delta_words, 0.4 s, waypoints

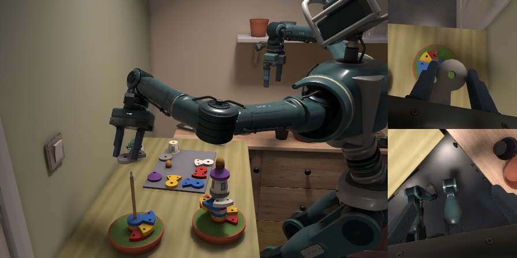R 328 351 1380, 0 100 0, 59 0 81, 110. L -186 402 805, -17 82 -55, -96 -1 28, 43. Base. Camera 649, 0 38 93, 100 1 0

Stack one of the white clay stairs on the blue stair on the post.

R right 0 L right 17 down 7 near 35 tipaway 0 close 10 B500500500
